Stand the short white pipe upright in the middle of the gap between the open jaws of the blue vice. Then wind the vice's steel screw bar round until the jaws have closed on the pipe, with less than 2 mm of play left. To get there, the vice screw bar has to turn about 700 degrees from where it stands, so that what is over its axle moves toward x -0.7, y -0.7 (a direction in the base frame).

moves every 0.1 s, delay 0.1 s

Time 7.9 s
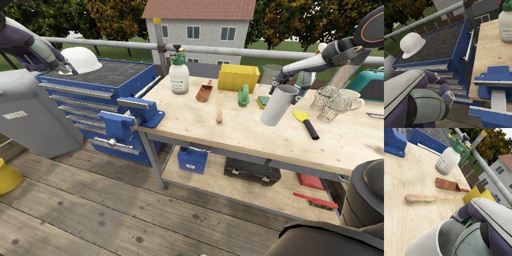C542 R577552352500600500448500585062t515508623i521584623m504584623r488580620l472581606e628507258 L416537332518598500542492409000t533422594i529390616m505471574r492473570l482471564e385526247

R474455500500492500500e499504523 L496517464501509486500
R463464500500492500500 L495518464502510487500
R454474501500492500500 L495521464502511487500
R449484501500492500500 L494524465503512488500
R447492501500492501500 L493525466504512490500
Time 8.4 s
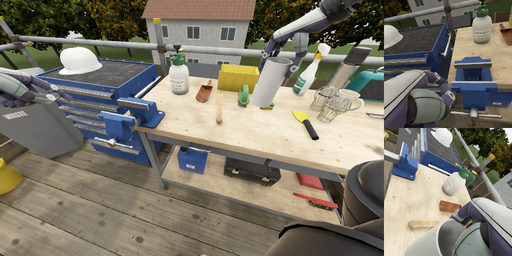C542 R559532352501600500435500576062t515508623i521584623m504584623r488580620l472581606e626509273 L414547313541591497521487403000t533422594i529390616m505471574r492473570l482471564e376539224

R449497500500492501500 L493526469505511491500
R456499499500493500500 L494525475506510493500e499508457
R459500501500494500500e468553564 L494525481507509495500
R455500502500494501500e453551564 L494530483509509495500
R448498501501493501500e446538558 L494535484511509496500
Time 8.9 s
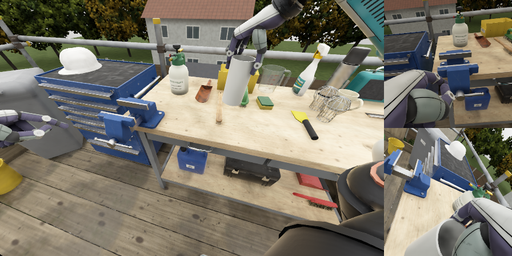C542 R533532352500600499426500567062t515508623i521584623m504584623r488580620l472581606e614528303 L411562299552585499501498400000t533422594i529390616m505471574r492473570l482471564e375546199

R444499499501492500500e444523549 L493538488513508497500
R444499500500491500500e446510539 L494537494514507497500
R446499500500491500500 L497536498515505498500
R446499500500492500500 L499535502516504499500
R446499500500492500500 L500534506516503499500
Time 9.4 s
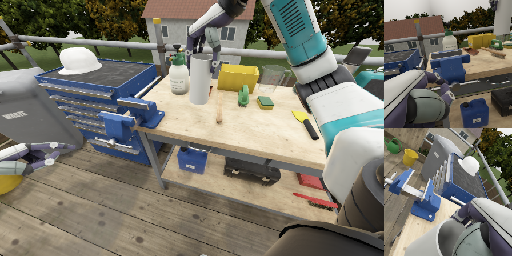C542 R503531352500600500416500555062t515508623i521584623m504584623r488580620l472581606e585539328 L409581295557581513489524404000t533422594i529390616m505471574r492473570l482471564e378551185

R446500500500492501500 L500532509516502499500
R447500500501492501500t502522496i499488500m501492499 L502529511516501499500
R447499500501492501500 L502527512516500499500
R446499500500492501500 L502525513516499499500
R446499500500492500500 L502523513516499499500
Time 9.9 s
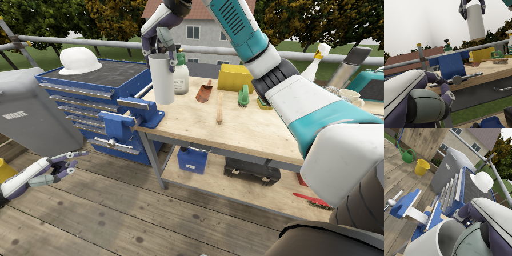C542 R474531352500600500409500542062t516508623i521585623m504584623r488580620l472581606e558539337 L409598302560572536488552415000t533422594i529390616m505471574r492473570l482471564e385568185

R447499501501493500500 L503521513517498499500
R447499501501493501500 L503520513516497498500
R448502500500495501500 L503519513515497497500
R450504499 L503516511514497497500
R462508499 L502512509512497498500
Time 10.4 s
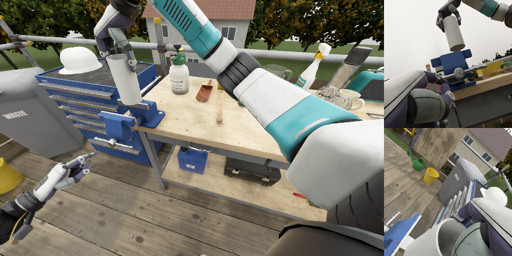C542 R444532352501600499405501531062t516508623i521585623m504584623r488580620l472581606e533535338 L411608310560555558494575434000t533422594i529390616m505471574r492473570l482471564e400590191

R478513501 L501509507508498499500
R492511503t500521496 L502504505504499499500e506506506
hold
L500499500
hold
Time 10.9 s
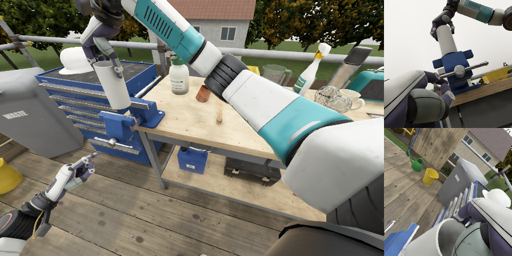C542 R435536353500600500405500531062t516508623i521585623m504584623r488580620l472581606e524536336 L411611313559548565497582442000t533422594i529390616m505471574r492473570l482471564e407597196

hold
R499501501501500499500 L500500498
R498504503501500497500
R498508504501500496500
R499511503 L500499500
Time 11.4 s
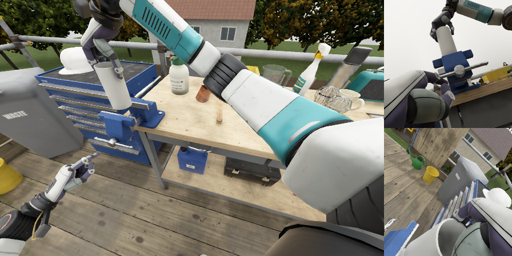C542 R435537354503600501405502531062t516508623i521585623m504584623r488580620l472581606e523535336 L411611313559548565497581442000t533422594i529390616m505471574r492473570l482471564e407597195

R499516502500500499500t499521496
R500521501
R500524500
R501525499
R500522499
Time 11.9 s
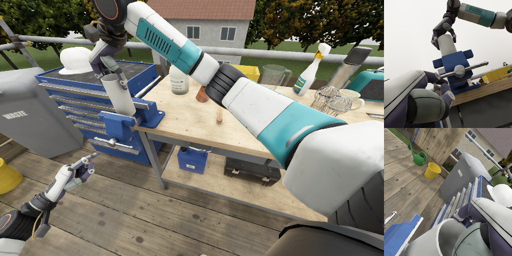C542 R434548355505600501405504531062t515508623i521585623m504585623r488580620l472581606e524540336 L411611313559548565497581442000t533422594i529390616m505471574r492473570l482471564e407597195

R500518500
R500513499
R501510499
R501506500
hold
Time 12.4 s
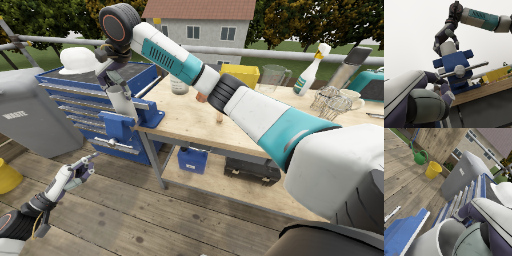C542 R435557355504600501405504531062t515508623i521585623m504585623r488580620l472581606e526547335 L411611313559548565497581442000t533422594i529390616m505471574r492473570l482471564e407597195

hold
L500500500
Rt500518497i499490500m500493500
R500500499t500508499i500496500m500497500 L500500503
Rt500499500i501500500m500500499 L501499508
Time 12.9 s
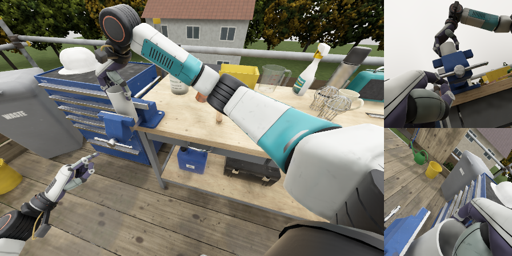C542 R434557355505600501405504531062t515508623i521585623m504585623r488580620l472581606e526547335 L411611313559548565497581442000t533422594i529390616m505471574r492473570l482471564e407597195

Ri500501500m500500499r500501500l500501500 L501500511
Rt500499500m500501500r500502500 L502500512
Rt500499500i499500500l500502500 L503499512
Rt500498500i500501500m500502501r500503500l500503499 L503500512
Rt500493499i500506499m500505500r500507500l500507498 L503500511
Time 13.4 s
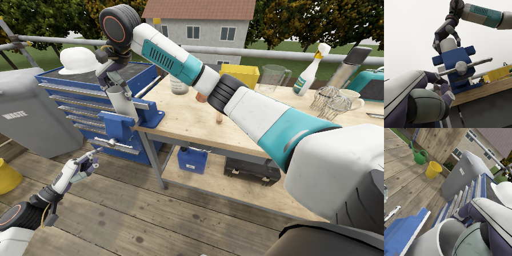C542 R434557355505600501405504531066t515506623i521587623m504587623r488582620l472583606e526547335 L412611319559548565497581442000t533422594i529390616m505471574r492473570l482471564e408598201

R500499500t500492499i500511498m500508500r500512500l501508497 L503500511
R500493500t500492499i500511497m500510499r500515500l500512495 L503499511
R500484500t500492500i500510498m500511500l500510496 L503499511
R500471499t500492500i500506498m500510500r500509500l499509495e495481502 L501495509
R501461499e493472503 L498489506
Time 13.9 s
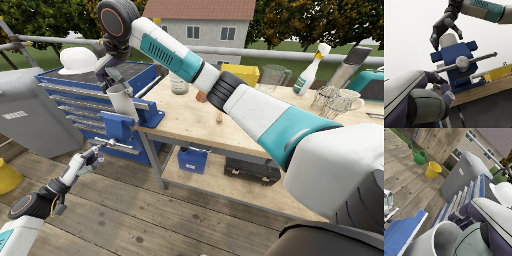C542 R435553355505600501405504531092t515494622i521601620m504601623r488599620l472597601e526545335 L413611325559548565497581442000t533422594i529390616m505471574r492473570l482471564e408599207

R509458496 L497482502
R520462492r500503500 L498476501e489491496
R532472488 L505467499e487489492
R541483485 L515458497501500500500i501494498e487489488
R544491483 L529462493i502490496e490491484
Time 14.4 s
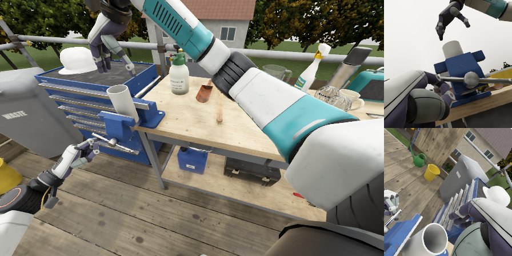C542 R445534351504600501405504531093t515490622i521603619m504605623r488605620l472601599e529534337 L414600326559548565497581442000t533422594i527398618m505471574r492473570l482471564e404595206

R543492483 L541472489i503489496e495495483
R534493486r500501499 L547489487i504490496e503502483
R524497491e520498501 L548507487i504492497e511509485
R513499496e513496500 L541524489i504496498e521516490
R506499498 L532537492i505498499e529521493
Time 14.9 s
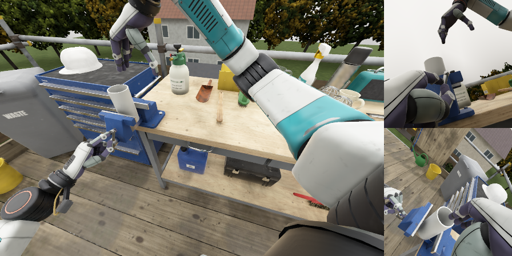C542 R462531344504600501405504531093t515490622i521603619m504605623r488606619l472601599e545536339 L434593321559548565498581442000t533422594i526383613m505471574r492473570l482471564e403594197

L517546497i505503501e530522499
R500500500 L501551501i505506503e527519505
L483547505e517512512
L468539509i499510506
L457523512i496510506
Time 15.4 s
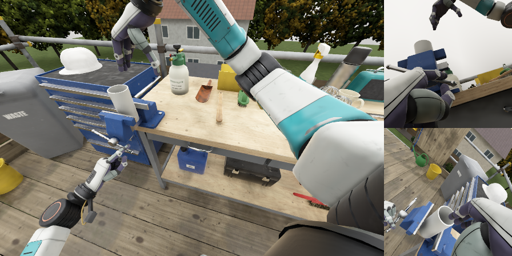C542 R463531344504600501405504531093t515490622i521603619m504605623r488606619l472601599e545535339 L435615322560547565497582443000t533422594i538379609m505471574r492473570l482471564e416604199

L451506514i492510506
L454487513i490508505
L460472512i489507504
L474460509i489503502e475482503
L490453505i490500500e476482495
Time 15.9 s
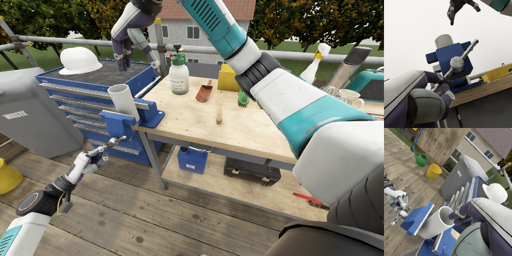C542 R463531344504600501405504531093t515490622i521603619m504605623r488606619l472601599e546535339 L415610327559548565495582443000t533422594i534402619m505471574r492473570l482471564e410600209

R500500500 L509453500i493496499e482485488
L524458496i495491498e487489485
L538471492i498486497e493494483
L548485489i499483496
L550503488i502485496
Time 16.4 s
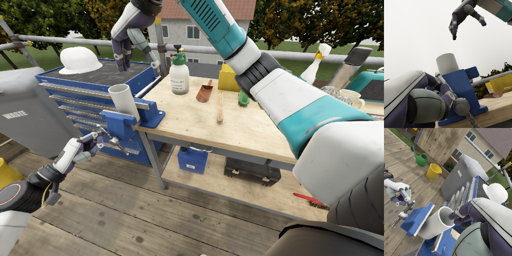C542 R463531344505600501405504531093t515490622i521603619m504605623r488606619l472601599e546535339 L424591325559548565498581442000t533422595i520403619m505471574r492473570l482471564e402593202

L546520487i505486495
L534536490i507490496
R500500501 L520546495i508495498e530521497
L502549500i507500500e525517504
L487548505i505504503e519513511
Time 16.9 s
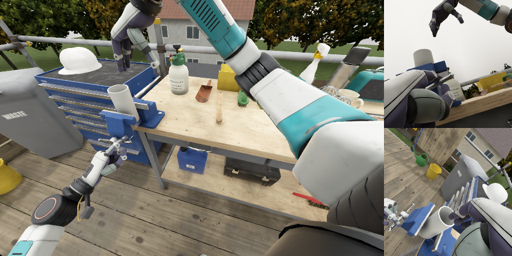C542 R462531344504600501405504531093t515490622i521603619m504605623r488606619l472601599e546535339 L440605321559547565498582443000t533422595i526375607m505471574r492473570l482471564e412601197

L471540509i503507505e508506518
R499500500 L458528512i498510507e497498522
L451509514i495510507e487492523
R499500500500500499500 L451492514i492510507e480487520
L459475512i490509505
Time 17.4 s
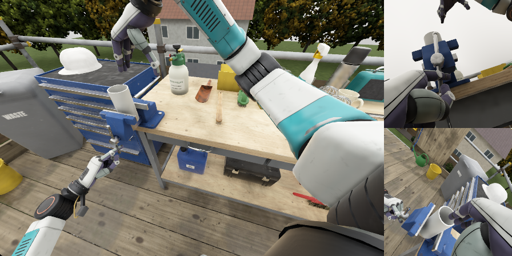C542 R463531344505600501405504531093t515490622i521603619m504605623r488606619l472601599e545535339 L423617326560547565495583444000t533422595i541386612m505471574r492473570l482471564e415603207

L470461509i488505503
R501499500 L487457506i490501501
L499460503499499499500i493497499
L507470501i495492498e488490493
L510479500i495490497
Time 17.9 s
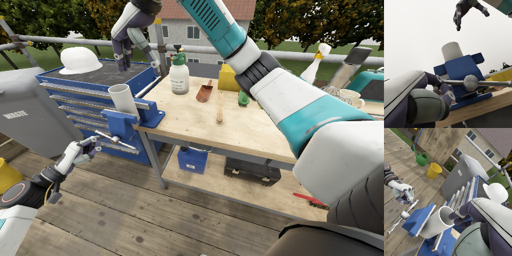C542 R463531344505600501405505531093t515490622i521603619m504605623r488606619l472601599e546535339 L414599329559548565496582443000t533422594i527404620m505471574r492473570l482471564e405596209

L511485499i498487496
L510488497i499488496
L507492497i502490496
L504496498i504491497
L500499495i506491496
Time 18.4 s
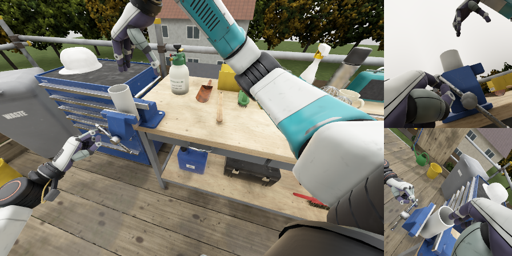C542 R463531344505600501405505531093t515490622i521603619m504605623r488606619l472601599e546535339 L418593328559548565498581442000t533422594i520396618m505471574r492473570l482471564e403594206

L496500488i508490496
L493501478i508492496
L491501470i509493496
L491500465i509494497
L490502465i502502501e498494469
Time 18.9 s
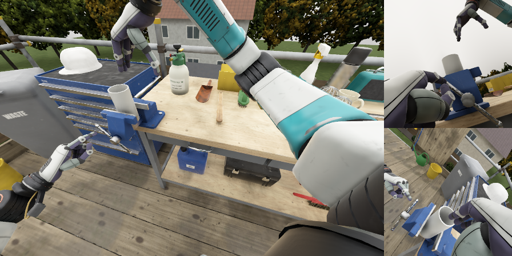C542 R463531344505600501405505531093t515490622i521603619m504605623r488606619l472601599e545535339 L414593318559548565497582442000t533422594i529384613m505471574r492473570l482471564e402594198

L491502472i499506503
L494501480
L497500489
hold
hold
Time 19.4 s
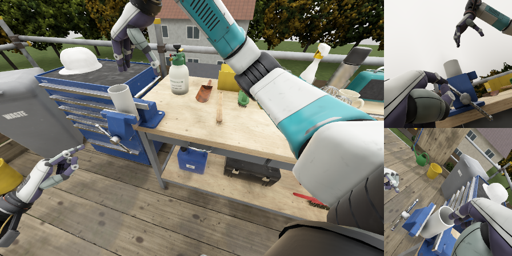C542 R463531344505600501405505531093t515490622i521603619m504605623r488606619l472601599e545535339 L411594307559548565497582442000t533422594i529389615m505471574r492473570l482471564e402591186

hold
hold
hold
hold
hold
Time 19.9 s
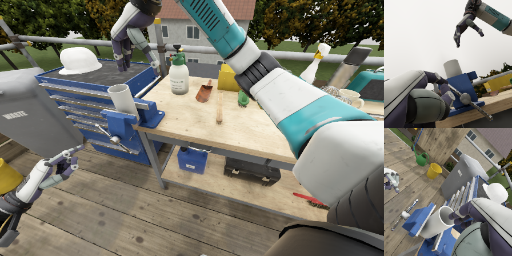C542 R463531344505600501405505531093t515490622i521603619m504605623r488606619l472601599e545535339 L411594307559548565497582442000t533422594i529389615m505471574r492473570l482471564e402591186

hold
hold
hold
hold
hold
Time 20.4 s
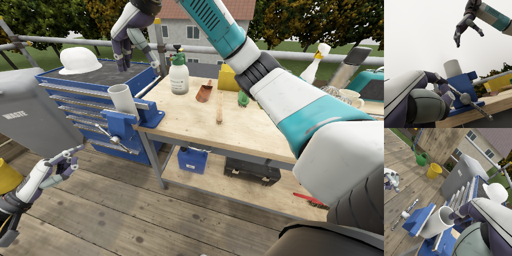C542 R463531344505600501405505531093t515490622i521603619m504605623r488606619l472601599e545535339 L411594307559548565497582442000t533422594i529389615m505471574r492473570l482471564e402591186

done
